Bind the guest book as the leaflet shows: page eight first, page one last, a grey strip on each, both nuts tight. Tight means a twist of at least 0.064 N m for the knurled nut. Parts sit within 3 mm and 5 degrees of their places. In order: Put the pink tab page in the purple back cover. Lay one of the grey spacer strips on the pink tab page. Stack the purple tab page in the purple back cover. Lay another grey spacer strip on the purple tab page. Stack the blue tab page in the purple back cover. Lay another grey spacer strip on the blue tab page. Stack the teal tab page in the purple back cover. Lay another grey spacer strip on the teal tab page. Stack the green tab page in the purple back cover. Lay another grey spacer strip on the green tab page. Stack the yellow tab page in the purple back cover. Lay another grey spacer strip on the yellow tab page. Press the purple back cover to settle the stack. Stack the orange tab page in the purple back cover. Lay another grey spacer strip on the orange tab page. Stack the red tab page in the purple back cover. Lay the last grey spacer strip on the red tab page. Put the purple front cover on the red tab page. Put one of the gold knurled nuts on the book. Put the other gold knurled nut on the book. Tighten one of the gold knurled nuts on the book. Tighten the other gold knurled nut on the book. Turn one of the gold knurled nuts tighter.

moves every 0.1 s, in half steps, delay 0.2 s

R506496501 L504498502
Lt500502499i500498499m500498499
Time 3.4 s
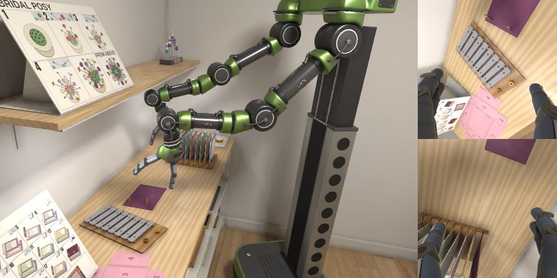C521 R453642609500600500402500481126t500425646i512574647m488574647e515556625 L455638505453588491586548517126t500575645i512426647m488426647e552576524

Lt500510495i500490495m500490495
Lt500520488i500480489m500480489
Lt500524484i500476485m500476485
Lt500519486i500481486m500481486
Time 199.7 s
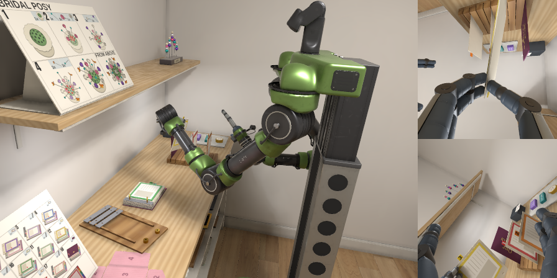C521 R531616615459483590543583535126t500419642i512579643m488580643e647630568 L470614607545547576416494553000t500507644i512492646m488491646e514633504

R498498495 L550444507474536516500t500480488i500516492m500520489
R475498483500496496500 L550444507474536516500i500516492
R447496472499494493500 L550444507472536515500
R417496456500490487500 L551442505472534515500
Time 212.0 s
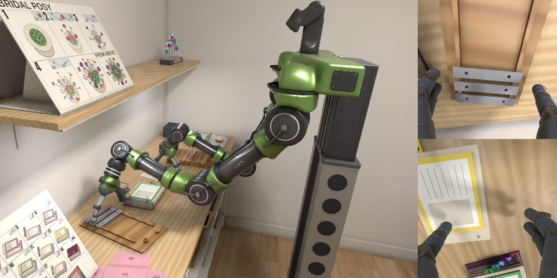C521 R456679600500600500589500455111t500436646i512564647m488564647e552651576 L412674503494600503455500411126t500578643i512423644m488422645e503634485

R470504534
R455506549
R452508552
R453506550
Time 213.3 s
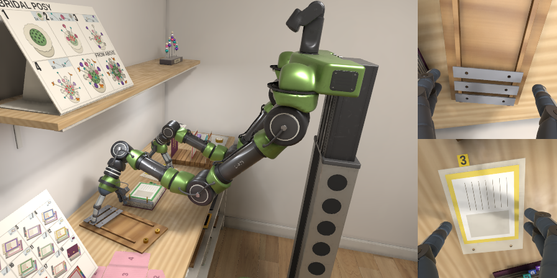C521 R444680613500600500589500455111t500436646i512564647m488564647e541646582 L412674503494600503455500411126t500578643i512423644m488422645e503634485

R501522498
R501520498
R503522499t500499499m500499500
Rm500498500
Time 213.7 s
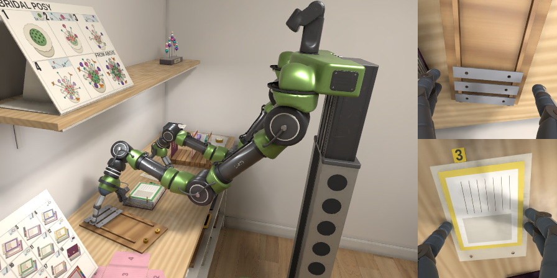C521 R444685612500600500590501456112t500436646i512564646m488565647e542646582 L412674503493600503455500411126t500578643i512423644m488422645e503634485

hold
Ri500498501m500497501
L500500500
Rt500505500i500493501m500492501
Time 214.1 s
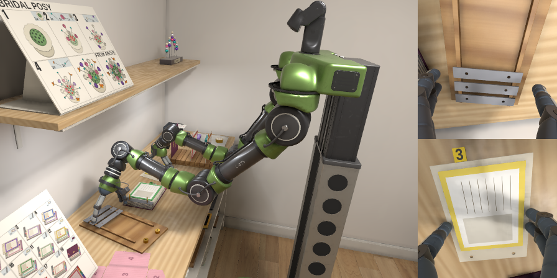C521 R443685612500600500590500456112t500436645i512565646m488566646e541646582 L412674503493600503455500411126t500578643i512423644m488422645e503633485

Rt500513500i500486501m500485501
hold
Rt500515501i500485501m500484501
Rt500502501i500484501m500496501
Ri500484502
Rt500512502i500489503m500489503
Rt500523501i500483503m500482503
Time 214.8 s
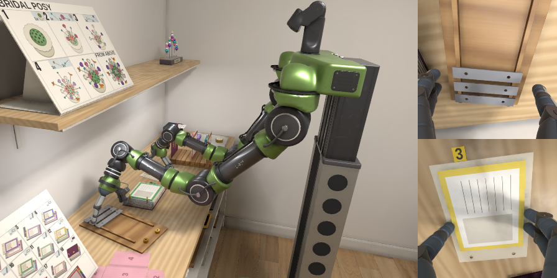C521 R443685612500600500590500456105t500440644i512562645m488563645e541646582 L412674503493600503455500411126t500578643i512423644m488422645e503634485

R503518499t500531500i500477503m500476503
R505516498t500527500i500478502m500477502
R505512498t500522501i500480503m500480503
R505508498
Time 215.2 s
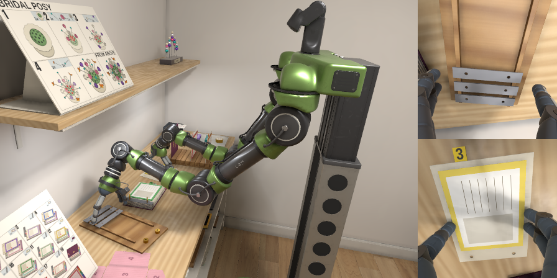C521 R443685612500600500590500456103t500442645i512563645m488563645e541646582 L412674503493600503455500411126t500578643i512423644m488422645e503634485

R505504498t500523501i500479503m500479503
R505502498
R505498498t500524501i500478502m500478502
R505494498
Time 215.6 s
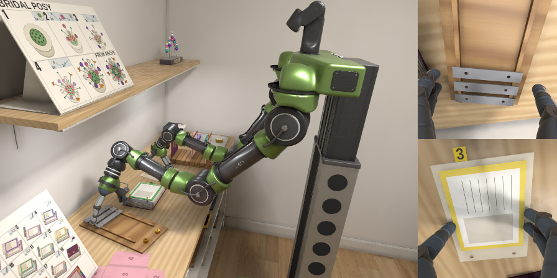C521 R443685612500600500590500456103t500442645i512562646m488563646e541646582 L412675503493600503455500411126t500578643i512423644m488422645e503634485

R504488497t500527500i500477501m500477501
R503482499
R501478498t500528500i500476502m500476502
R503476499
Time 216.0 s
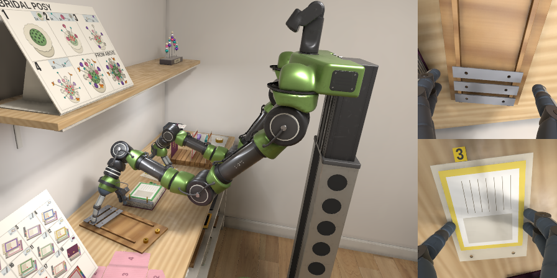C521 R444684612500600500590500456103t500442645i512562646m488562646e542646582 L412675503494600503455500411126t500578643i512423644m488422645e503634485

R501478498
R500484500
hold
R503496499
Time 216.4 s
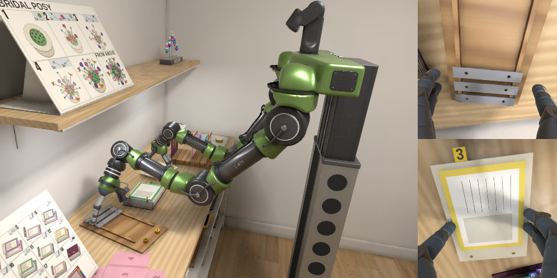C521 R444681612499600500590501456103t500442645i512562646m488562646e541646582 L412674503494600503455500411126t500578643i512423644m488422645e503634485

hold
hold
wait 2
R500482487500498500500
R499464475500496500500
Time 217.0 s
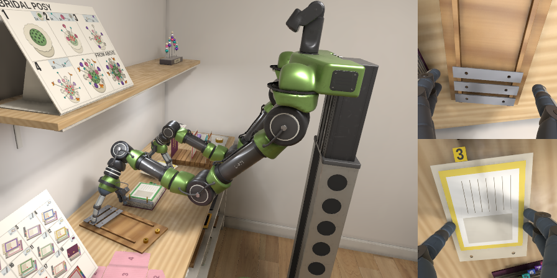C521 R444680612500600500590501456103t500442645i512562646m488562646e541646582 L412674503494600503455500411126t500578643i512423644m488422645e503634485

R499448462500494500500
R498448454500494500500
R497456443500492500500
R496466431500492500500
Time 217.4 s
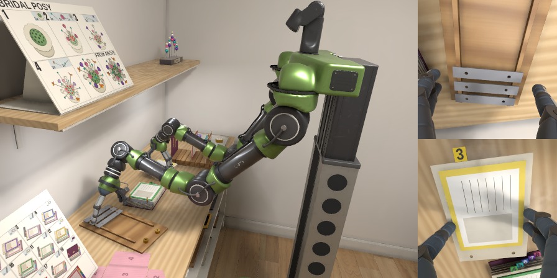C521 R443675608500600500591501458103t500442645i512562646m488562646e540646581 L412675503494600503455500411126t500578643i512423644m488422645e503634485

R494478421501490498500
R495488415501488498500
R495494411498488499500
R495496411498488499500
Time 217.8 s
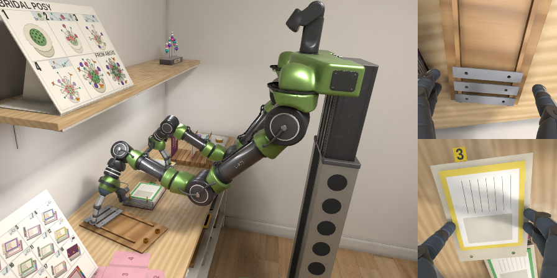C521 R442669597500600501593500462103t500442645i512562646m488562646e539645578 L412675503494600503455500411126t500578643i512423644m488422645e503634485

R495498411500488500500
R494498412500486500500
R494498412500488500500
R494496414498488499500
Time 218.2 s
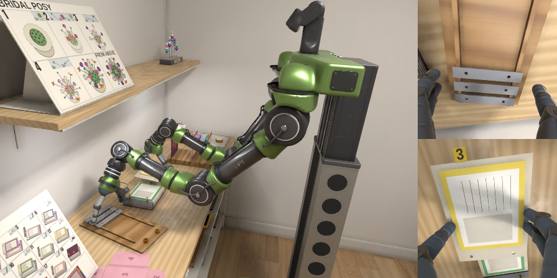C521 R441669582500600501595500469103t500442645i512562646m488562646e538645573 L412675503494600503455500411126t500578643i512423644m488422645e503634485

R496496422498490499500
R497496434500490500500
R501496458
R501498480
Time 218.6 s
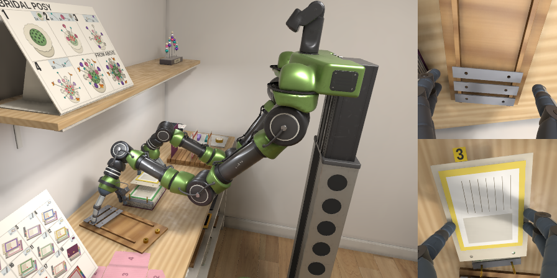C521 R440669567501600500597499476103t500442645i512562646m488562646e537645568 L412675503494600503455500411126t500578643i512423644m488422645e503634485

hold
hold
R502498501
R502498496
R498498477
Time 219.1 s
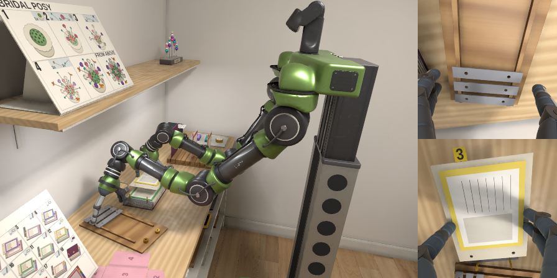C521 R440669564501600501598500478103t500442645i512562646m488562646e537645566 L412675503494600503455500411126t500578643i512423644m488422645e503634485

R494498454499500502500
R489498437
R487500431
R488504443
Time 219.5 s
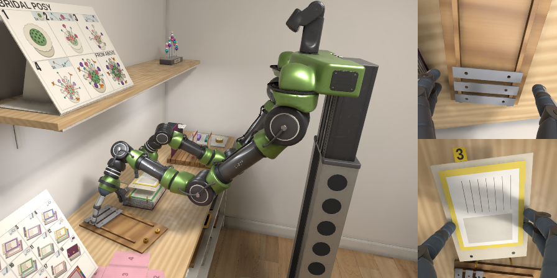C521 R439669559500600500597500478103t500442645i512562646m488562646e536644565 L412675503494600503455500411126t500578643i512423644m488422645e503634485

R494508459
R498508477
L502498501
hold
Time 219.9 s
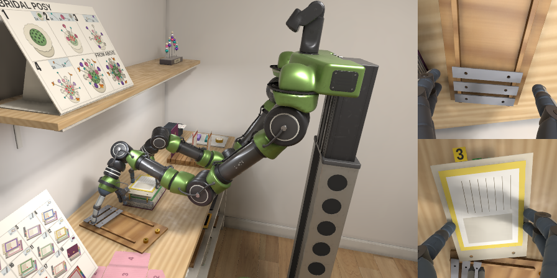C521 R437670550500600500598500478103t500442645i512562646m488562646e534643561 L412675503494600503455500411126t500578643i512423644m488422645e503634485

hold
R502500501
R502504501
R502506501
R502508501
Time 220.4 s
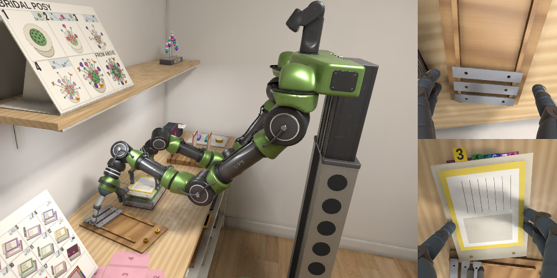C521 R437670549500600500597500478103t500442645i512562646m488562646e535643561 L412675503494600503455500411126t500578643i512423644m488422645e503634485

R502510501
R502512501
hold
hold
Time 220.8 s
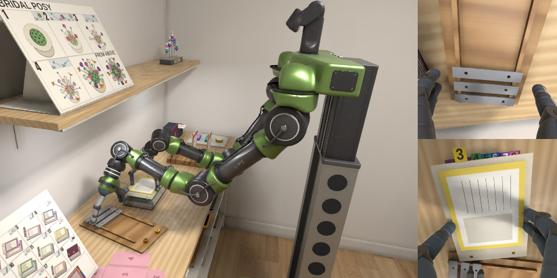C521 R437672549500600500597500478103t500442645i512562646m488562646e535643561 L412675503494600503455500411126t500578643i512423644m488422645e503634485

hold
hold
R503508499 L503512499
R503520499 L503526499
R504526500 L503534499
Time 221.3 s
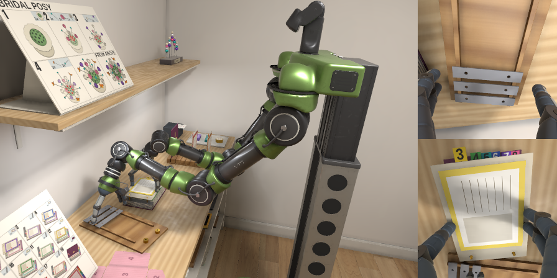C521 R437673549500600500597500478103t500442645i512562646m488562646e535643561 L412675503494600503455500411126t500578643i512423644m488422645e503634485

R502524501 L503532499
R502514501 L503526499
L503522499
L502514501500500500500
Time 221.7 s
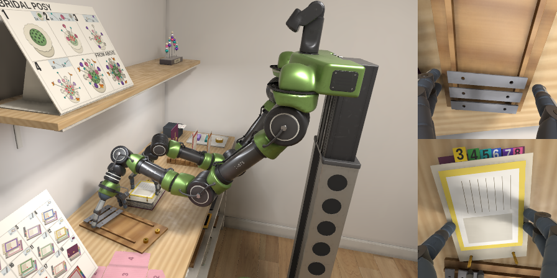C521 R437677549500600500598500478103t500442645i512562646m488562646e536644561 L412680503494600503455500411126t500578643i512423644m488422645e503634485

hold
hold
hold
Lt500499501i500502502m500505502
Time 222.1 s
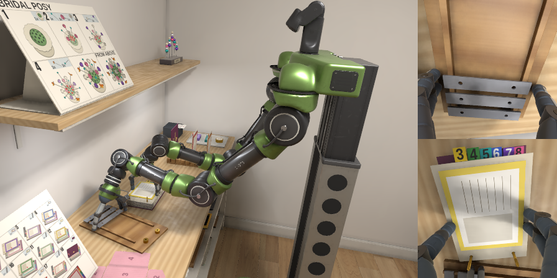C521 R437678550500600500597500478103t500442645i512562646m488562646e537644561 L412683503494600503455500411126t500578643i512423644m488422645e504634485

Rt500516503i500486503m500486503 Lt500491502i500510502m500506502
Rt500494502i500504501m500504501 Lt500490502
Rt500480499i500517498m500517498 Li500504501m500505501
R502504501501500498500t500473496i500522495m500522495 Lt500497502i500502502m500502501
Rt500474492i500515496m500514496 Lt500494503i500507503m500505502
Rt500489496 Lt500491503i500510503m500507502
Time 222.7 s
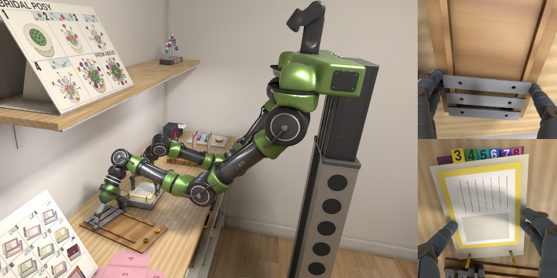C521 R437677549499600500598501478109t500439647i512565647m488566647e537644561 L412682503494600503455500411126t500572644i512428645m488428646e504634485

Rt500498499i500501499 Lt500491503m500507502
hold
hold
hold
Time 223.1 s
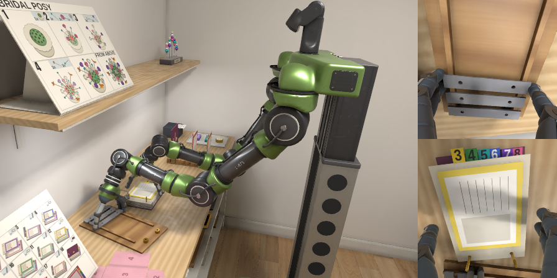C521 R437678550500600501598500478126t500417641i512580643m488579644e536644561 L412683503494600503455500411126t500572645i512429647m488429647e504634485

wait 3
R503494499 L503494499
R503470499 L503476499
R504440502 L502454501500502500500
R514420512504500504500 L504444506500508500500
R528416525510502512500 L509446513501518498500
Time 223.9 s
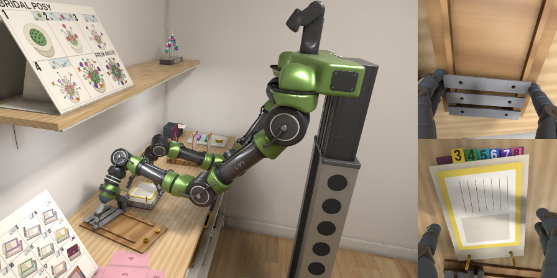C521 R437677550500600501598500478126t500419642i512579643m488579644e536644561 L412682503494600503454500411126t500572645i512429647m488429647e504634485

R553432546520504519500 L518458522503530499500
R572446562525506526500 L523464529503540499500
R584460573530506529500 L528468534503546499500
R589464578533506532500 L529470537503548499500
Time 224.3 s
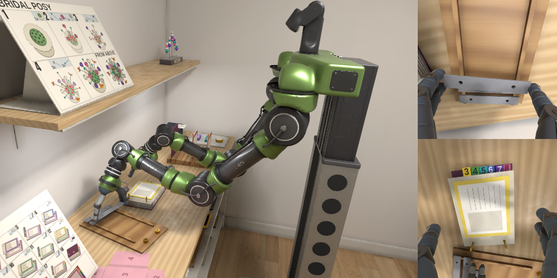C521 R440664553495600505597507477126t500419642i512579643m488579644e538645561 L413673504495600504447501415126t500572645i512429647m488429647e504635485

R590468576536506531500 L528476538503550499500
R589468573536508531500 L527480540503550499500
R589468569535508529500 L528484543503550499500
R589466564535508529500 L531488542503548499500
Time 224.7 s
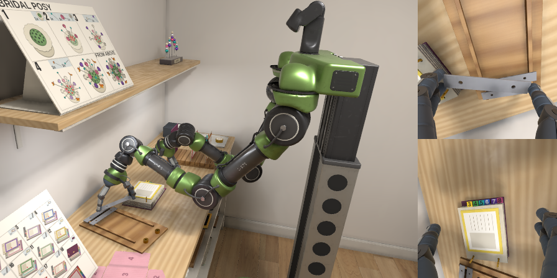C521 R454657566477595524593528477126t500419642i512579643m488579644e557653565 L417668510497600506426502433126t500572645i512429647m488429647e508638485

R589466560536508527500 L531492542502548501500
R588464557538510528500 L531496542502548501500
R587462554538510528500 L532498543502548501500
R586462552539510526500 L531498540502548501500
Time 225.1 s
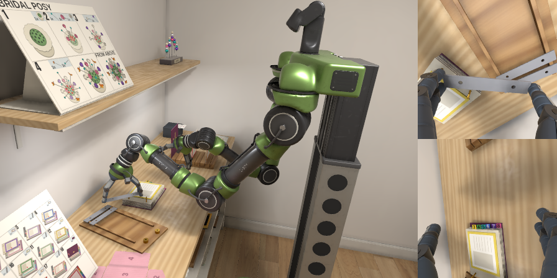C521 R469651578463583543586548481126t500419642i512579643m488579644e577656569 L422666518499600508410503457126t500572645i512429647m488429647e511640486

R586460552539510526500 L531498536499550502500
R584460551539510526500 L532500534499550502500
R586456552539510526500 L531500531499548502500
R586456552539510524500 L530500530501546503500
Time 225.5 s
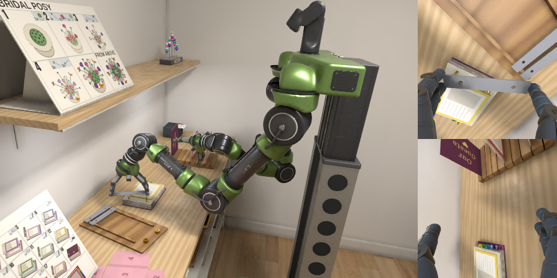C521 R483644588455565561576564488126t500419642i512579643m488579644e597655575 L427666525501600508401502484126t500572645i512429647m488429647e515642486

R586454552539510524500 L526500524501540503500
R586452552539510524500 L522500520501532503500
R586452552539510524500 L513498511499520502500
R588450553541510525500
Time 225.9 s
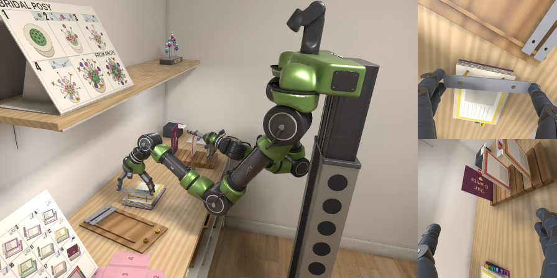C521 R497637597451542576565576500126t500419642i512579643m488579643e615650582 L432666530502600507401501512126t500572645i512429647m488429647e518644485

R589450551541510525500
R590448547541510525500 L503498499
R590448543540512522500
R588448539539512521500
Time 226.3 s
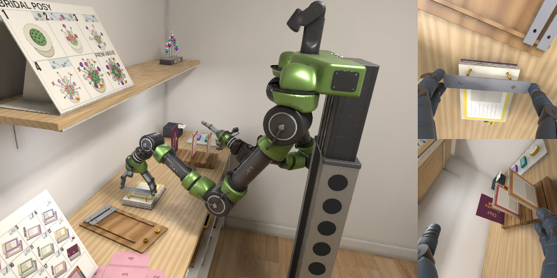C521 R512628606451516585554583515126t500419642i512579643m488579643e632641584 L433666532502600506402500521126t500572645i512429647m488429647e519644485

R574454530533512519500
R559462520526510515500
R536476509
R518488504
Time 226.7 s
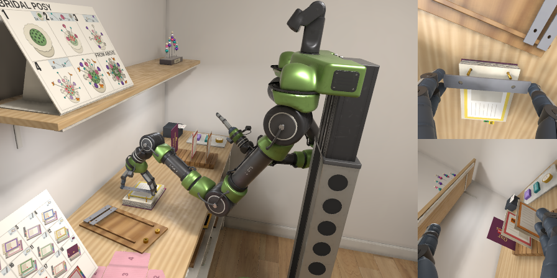C521 R527619614456491589545584530126t500419642i512579643m488579643e645632574 L434666532502600507402500520126t500572645i512429647m488429647e519644485

R506496501504502502500
hold
hold
L499512502504502500500
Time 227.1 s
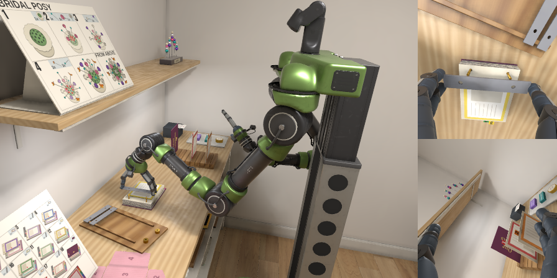C521 R531616615459484590543583535126t500419642i512579643m488579643e647630568 L433666532502600507402501520126t500572645i512429647m488429647e519644485

L496526503506502501500
L496532503
L497528501
L500520500
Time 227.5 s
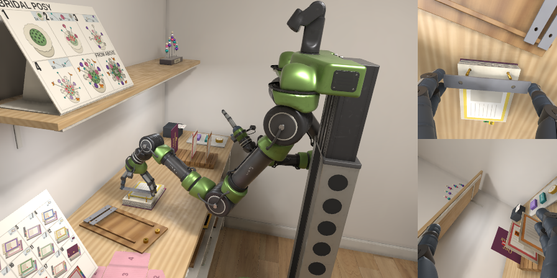C521 R531616615459483590543583535126t500419642i512579643m488579643e647631568 L433668532502600508402500521126t500572645i512429647m488429647e519644485

L500516500
L503516499
L501514498
L503510499
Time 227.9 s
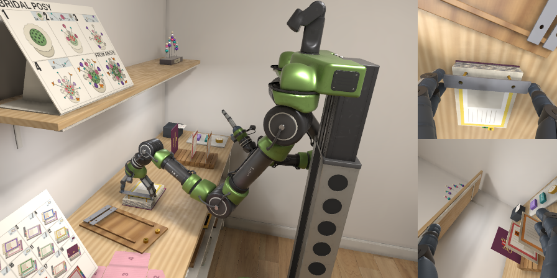C521 R531616615459483590543583535126t500419642i512579643m488579643e647631568 L433673532502600509402500521126t500572645i512429647m488429647e520645484

hold
hold
hold
L501502498
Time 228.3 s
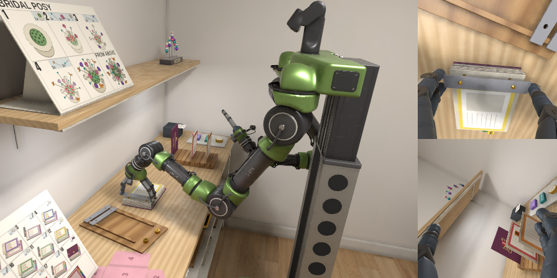C521 R531616615459483590543583535126t500419642i512579643m488579643e647631568 L433675532502600509402500521126t500572645i512429647m488429647e521645484

L501506498
hold
L500504500t500493502i500509503m500506502
L500502500
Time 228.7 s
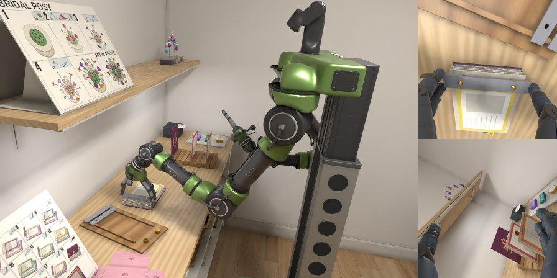C521 R531616615459483590543583535126t500419642i512579643m488579643e647631568 L433675532502600509402500521126t500572645i512429647m488429647e521645484

L503502499
hold
L504502497
hold
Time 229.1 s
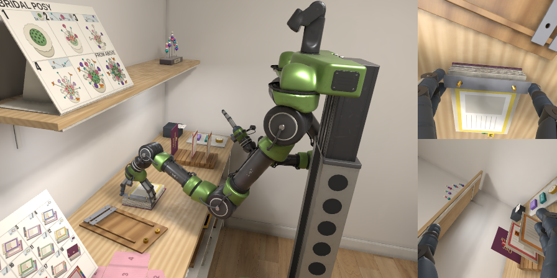C521 R531616615459483590543583535126t500419642i512579643m488579643e647631568 L433676532502600509402500521126t500572645i512429647m488429647e521645484

L502504496
L501512498
L501520498
hold
L503514499
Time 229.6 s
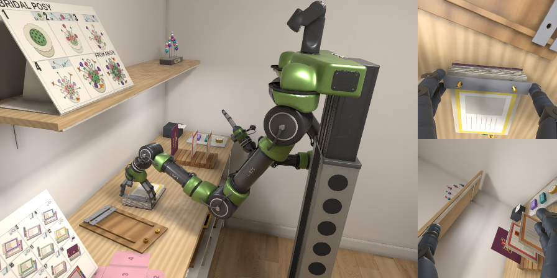C521 R531616615459483590543583535126t500419642i512579643m488579643e647631568 L433677532502600509402500521126t500573645i512429647m488429647e521646483

hold
L501508498501500498500
hold
hold
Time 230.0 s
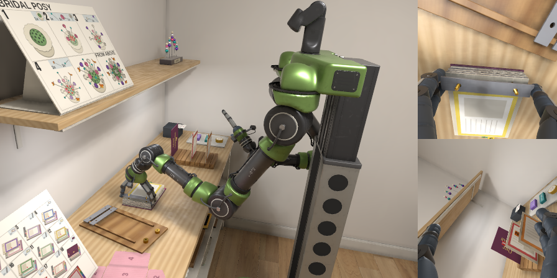C521 R531616615459483590543583535126t500419642i512579643m488579643e647631568 L433678532501600509402499521126t500574644i512429647m488429647e522646483

Lt500493503i500506502m500504502
Lt500498501i500502501m500501501
Lt500501500i500499500m500499500
Lt500502500i500498500m500499500
Lt500503500i500497499m500498499
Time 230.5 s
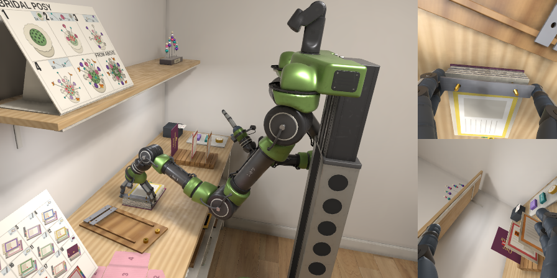C521 R531616615459483590543583535126t500419642i512579643m488579643e647631568 L433678532502600510402500521126t500575644i512428646m488427647e522646483

Lt500503500i500497499m500497499
Lt500503499i500496498m500495498
Li500498499m500496498
L503498499t500500499m500498499
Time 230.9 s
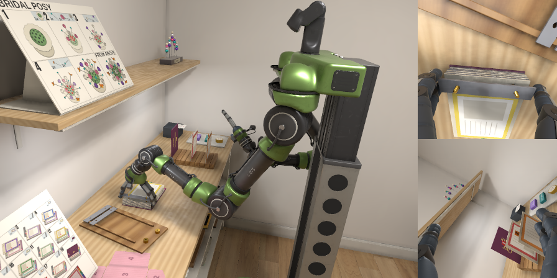C521 R531616615459483590543583535126t500419642i512579643m488579643e647631568 L433679532502600510402500521126t500579644i512424645m488425646e522646483

Lt500499500
Lm500501500
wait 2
L501492498
L501484498
L501472498
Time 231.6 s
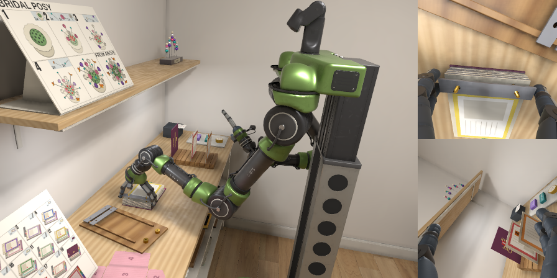C521 R531616615459483590543583535126t500419642i512579643m488579643e647631568 L433679532502600510402500521126t500579643i512423645m488423644e522646483

L503468499
L503474499
hold
hold
